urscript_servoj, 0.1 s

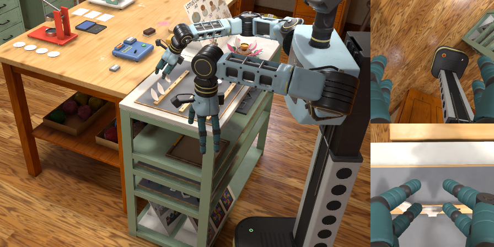R joints 59 61 -62 92 -124 76 -36, 579 -394 958, 38 -18 -91, -42 -91 1, 27, tips 19 -22 131, 19 21 131, -19 22 131, -19 -22 131. L joints -14 127 26 99 -53 90 -53, 431 349 1190, 0 0 -100, 24 -97 0, 112, tips 19 66 131, 19 -66 131, -19 -66 131, -19 66 131. Torso joints 739. Base. Camera 491 1308 1918, -1 -81 -59, -100 -1 3
servoj([1.0341, 1.0716, -1.0792, 1.6005, -2.1728, 1.3235, -0.6270]) # right
rq_move(194) # right
set_thumb([0.019, -0.022, 0.131]) # right
set_index([0.019, 0.021, 0.131]) # right
set_middle([-0.019, 0.022, 0.131]) # right
set_ring([-0.019, -0.022, 0.131]) # right
servoj([-0.2524, 2.2224, 0.4462, 1.7340, -0.9286, 1.5777, -0.9262]) # left
rq_move(0) # left
set_thumb([0.019, 0.066, 0.131]) # left
set_index([0.019, -0.066, 0.131]) # left
set_middle([-0.019, -0.066, 0.131]) # left
set_ring([-0.019, 0.066, 0.131]) # left
set_torso([0.739])
set_base([0.000, 0.000, 0.0000])

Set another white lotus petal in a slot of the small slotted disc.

servoj([1.0352, 1.0704, -1.0792, 1.6000, -2.1724, 1.3251, -0.6271]) # right
rq_move(193) # right
set_index([0.019, 0.022, 0.131]) # right
set_middle([-0.019, 0.020, 0.131]) # right
set_ring([-0.019, -0.020, 0.131]) # right
set_base([0.000, 0.000, 0.0002])
